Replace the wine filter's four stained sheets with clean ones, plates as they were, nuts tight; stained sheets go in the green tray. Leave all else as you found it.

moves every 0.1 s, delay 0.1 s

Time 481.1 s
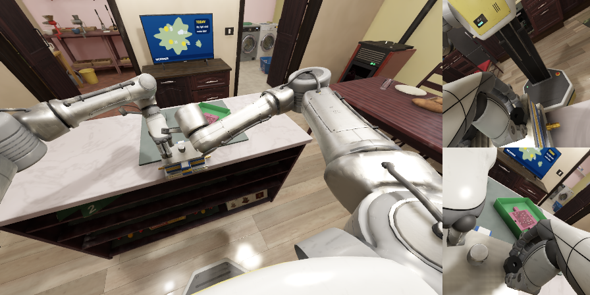C546 R475613364500600501499499600028t515527634i526573635m507572635r489547560e563549354 L442613354501600500443500582029t515471634i526427636m507426635r489453560e390552302 E481546

R501500499500495500500t500500499i500501500m500501500 L501499500501496500500t500501500m500499500
R501500499500494500500t500499500i500502500m500501500 L501499499500494500500i500499500
R500499499500483500500t499495500i500505500m500505500 L501499499500483500500t499505500i500496500m500496500
R500499499500465500500t499493500i500507500m500507500r500498505e532495495 L500500499500465500500t499507500i499493500m500494500r500502505e474498482
R501499499500451500500t499495500i500505500 L500499499500451500500i499493500m500496500
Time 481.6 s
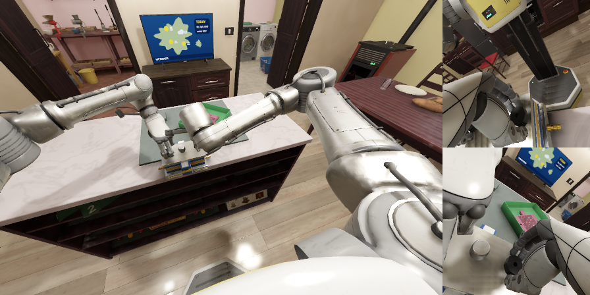C546 R475613364500600500480500598036t514524634i526577636m507576635r489547560e566548353 L443613354500600501428500570036t514475634i526423636m507422635r489453560e388552300 E481546

R501498498500446500500t500499500r500499506e543488490 L500499498500447499500i499497500r500501506
R501498498500445500500r500499506 L500499498501446499500i500501500r500501506
R501499499500445500500r500499505 L499499499501445499500
R500500500499451501500r500499504e504468494 L499500498501451499500r500501503e477479474
R500498500499459501500r500499502e489458496 L500499499501459498500e487471482
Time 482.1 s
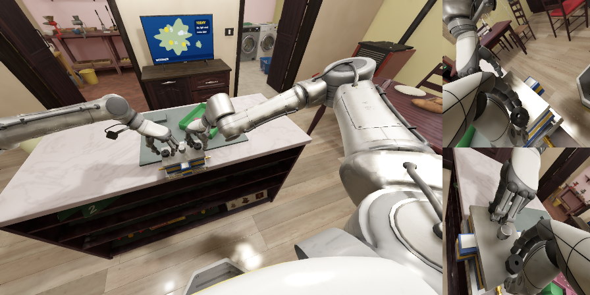C546 R476615364502600501408502539042t514521634i526581636m507580635r489544570e583542349 L442614354499600500402499481043t514479634i525420636m507420635r489456570e369547284 E481546

R500497501499466501500 L500499498501466499500
R500497501500469501500e484485502 L500498498501468499500r500500501
R499498500500467500500e492522507 L501499498500466499500e495499493
R500499498500464499500e495544509 L502500498500464499500
R501500498499461499500 L502500499501461500500
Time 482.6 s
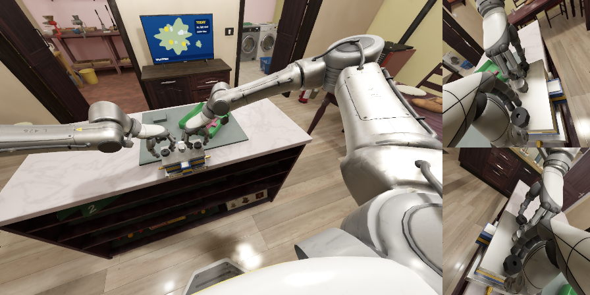C546 R475613365501600502403501477042t514521634i526581636m507580635r489543571e579531349 L442613354500600499433500426043t514479634i525420636m507420635r489456571e365536277 E481546

R501499498499454499500 L501500499501455500500
R499498498499448499500 L500499499501449500500
R499499498499446499500e448521509 L500500499500447500500e519519527
R500500499499446499500 L501499499500446500500
R501499499500446499500e443506503 L502499499500445501500e535509538
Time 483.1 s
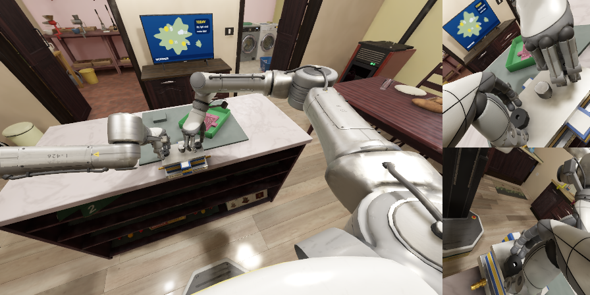C546 R475614364499600501455501411042t514521634i526581636m507580635r489543571e565548353 L442614354502600500513500401043t514479634i525420636m507420635r489456571e367550281 E481546

R501500499500452498500t500502500i500497500m500498500 L501500498500452502500t500498500i500503500m500502500
R501499499501473498500t501504500i500495500m500495500e468496499 L501499499499474502500t501495500i500505500m500504500
R501499499501492498500t501504500i500495500 Li500505500m500504500
R501498499501501498500t501504500i500494500m500495500 L501499498499501501500t501496500i500506500m500504500
R501498499501502499500i500495500m500495500 L501499498500502501500t500501500i500505500m500504500
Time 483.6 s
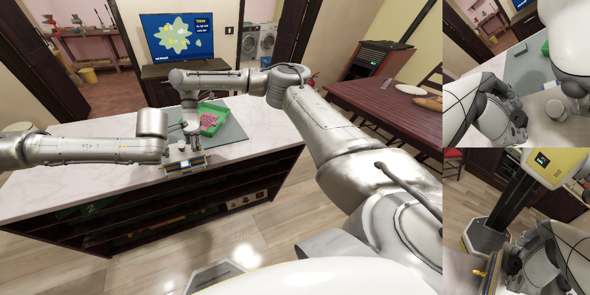C546 R475612364500600500506501400034t514525634i526576636m507575635r489543571e547546354 L443612354501600501561500421035t514476634i525425636m507424635r489456571e379552293 E481546

Rt500503500 Lm500504500
Rt501503500i500499500 Lt500493499i500503499r500500499
Rt500501500i499497500 L500499499t502478495i499510497m499508497r500500497
Rt501516496i498490497m500491497r500500498 Lt504465488i498516494m499514494
R501500499500501500500t503528491i498483495m500485494r500500497 L500499500500501500500t503468489i498515495m499512495r500500497
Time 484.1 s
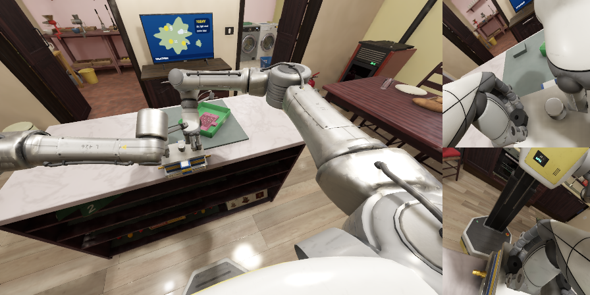C546 R475612364500600501505501400028t515527634i526572636m507572635r489543571e547546354 L443612354501600501560500420027t515472634i526431635m507429634r489456569e378552293 E481546

R501500499500504500500t502527491i498485495m500487494r500500497 L500499500500504500500t503469489i498516495m500513495r500500497
R501500500500510500500t502524493i498486496m499488496r500500497 L500498500500510500500t502471491i498514496m500512496r500500497
R501500500500523500500t502521494i498488497m499490497r500500497 L500499500500522500500t502475492i498511497m500509497r500500497e485495485
R501499500500534500500t501518495i499489497m500491497r500500497 L500499500501534500500t501480494i498509497m499507497r500499497
R501500500500539501500t501515496i499491497m500493497r500500497 L500499499501539500500t501485496i498506498m500504498r500499497e475492474
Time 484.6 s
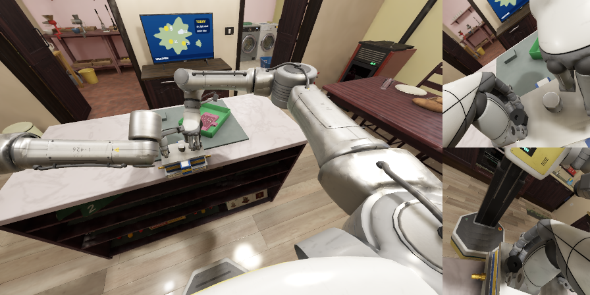C546 R475612364501600501482501402025t515529634i526571636m506570635r489543566e551546354 L443613354501600500540500409026t515472634i526431635m507429635r489456565e375551290 E481546

R501500500500540501500t500512497i499492498m500494498r500501497 L499499499501540500500t500490498i499504499m500502499r500499497
R502500500500540501500t500510498i499494499m500495499r500501497e536492496 L499499500501540500500t500492498i499504499
R502500499500540501500t500509498 L499499500501540500500t500490498i499505499r500499498
R502500499501540501500t500509498m500495498r500501498e531483493 L499499500500540500500t500487497i499507498m500504499
R502500500501540501500t500508498 L499499500500540500500t501483496i499509498m500506498r500499499
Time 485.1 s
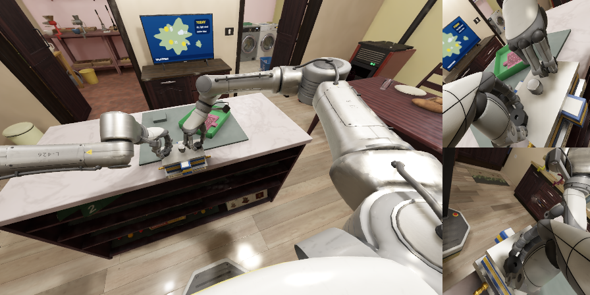C546 R475613364501600501422501438026t515528634i526572636m507571636r489544562e570542353 L443613354500600500470500405027t515472634i526430635m507429635r489454561e365547278 E481546

R502500500500540501500t500507498i499494498m500496498r500502499 L499499500500540499500t501482496m500507498
R502500500500539501500t500507498e511469492 L498499500500539499500t501482496i498510498
R502500499501537501500t500509498i498493498m499494498e511478493 L498499501501536500500t500484496
R502500498501535501500t501514497i498490498m499492498e514507497 L498499502501534500500t500487497i499508498m499506499
R501500498500537501500t501518495i498487496m499489496 L499499502500536500500t500490498i499507498m499504499
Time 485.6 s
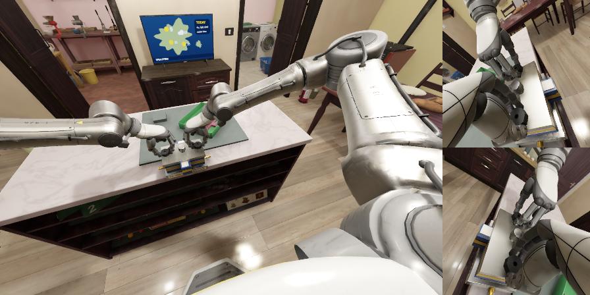C546 R475613365502600501400502502027t515529634i526572636m507572635r489547560e579529349 L443613354500600501416500446027t515471634i526429636m507428635r489454560e367533278 E481546

R501500499500539502500t501517495 L500499502500539500500t499493498i499506498m500503499
R500500499501540502500t500515496i498488497m500490496 L500499501500540500500t499495499i498505499
R500500499501540501500t500514496m500491497 L500499501500540500500t499495499i499504499r500500501
R500499499501540501500t500514496i498489497 L500499501500540500500t499493498i499507498m500504498r500500502e525519528
R500499499501540501500t500514497i498490498m500492498 L500499501500540500500t499492498i499508498r500500501
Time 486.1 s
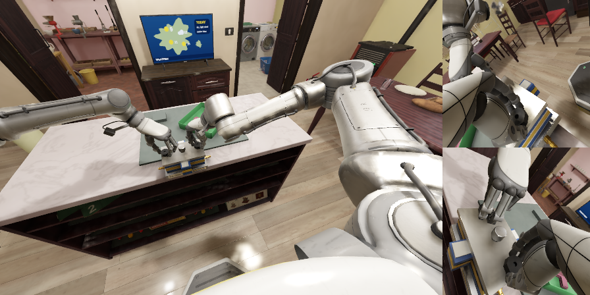C546 R475613365501600500425500566026t515529634i526572636m507571635r489547560e583543350 L443613354501600501401501512028t515472634i526429636m507427635r489454561e372544287 E481546

R501500499500539500500t500513497m500493498e471510508 L500499501500540501500t499491498m499505498
R500499499500539500500t500513497i499491498 L500499501500540501500t500488497i498510497m499507498r500500499
R500500499501540500500t500511498i499492498m499494498e462504507 L501498501500540501500t500487497m499508498e534505527
R500500498501538500500t500508498i499495498m500496498e460497506 L501498501501538501500t500490498i498509498m500506498e523501516
R500499498501526499500t500503499i499498499m500499499 L501499501501526501500t500496499i499503499m500502499
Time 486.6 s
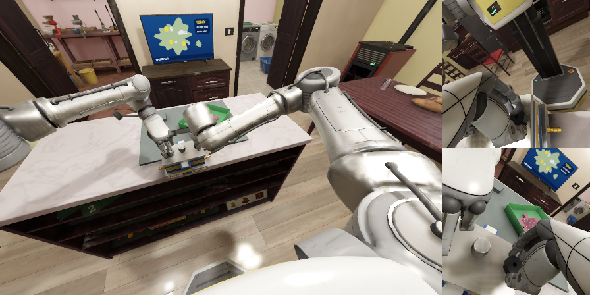C546 R475613364499600501487499599026t515528634i526571636m507571635r489547560e569548353 L442613354501600500433500574027t515471634i526429636m507427635r489454561e386549299 E481546

R500500499500512499500t500500499i499500500m501500500 L501499501500513501500t500501500i500499500m500499500r500500501
R500499499500502499500t500499500i500501500m500501500 L501499500500503501500
R500499499500496500500 L501499500500497500500t500501500i501500500m500499500
R500500499500494500500t500499500i500501500m500501500 L501499500500494500500t500501500i500499500
R501500499500491500500t500498500i500503500m500503500 L501499499500491500500t499503500i500498500m500498500
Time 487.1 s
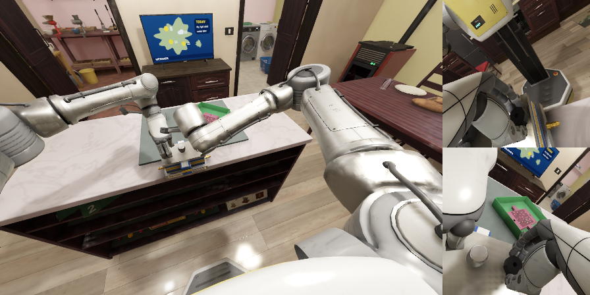C546 R475613364500600501500499600030t515526634i526573636m507572635r489547560e562547354 L442613354501600501444500583031t515472634i527426636m507425635r489454562e391549302 E481546

R501500499500476500500t499494500i500507500m500508500r500499503e522495497 L500500499500476500500t499507500i499493500m500494500r500501502e485499491
R500499499500458500500i500507500m500509500r500498506 L500500499500458500500i499491499r500502505
R500498498500447500500m500505500r500497507 L500499498500447500500i499494499m500497500r500501506e462491469
R501498498500445500500t500500501m500501500r500499506 L500498498500444499500i499499500r500501506
R502499499500444500500r500499504e531482490 L499498498501444499500r500501504e465482464
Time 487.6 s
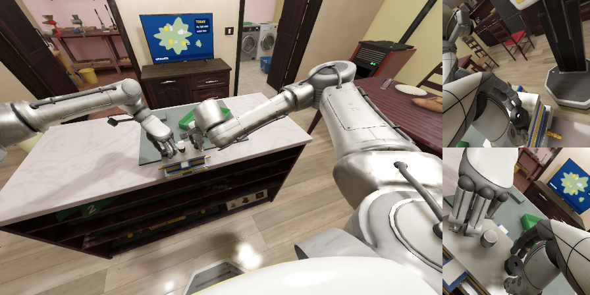C546 R475613364501600501441500581044t514521634i526581636m507581635r489544567e575544351 L443613354499600500406499534044t514479634i526418635m507419635r489455567e380547294 E481546

R501500499499445500500t500501500r500500503 L499499499501445499500i500502500r500501503
R500498500499454501500e498462495 L500498499501453498500e484470477
R500498500499463502500i500499500 L501499499501463498500e496464487
R501498502499469501500 L500499499501468499500
R500498502500470500500e484491503 L500499498501469500500e495491491
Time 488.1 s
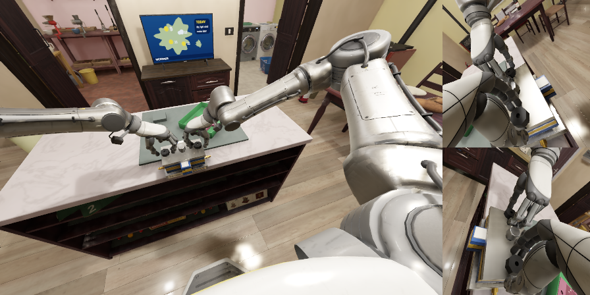C546 R476613364501600501401501510042t514522634i526580636m507581635r489544571e581529348 L442613355500600500412500453044t514479634i526420635m507419635r489456571e369532281 E481546

R499498500501468500500e493527508 L501499496500468500500
R500499497500465499500e497547510 L501500497500466499500
R501500498499462499500 L502500499501462499500
R501500498499455499500 L501499500501454500500
R500499497499448499500 L500499499501448500500
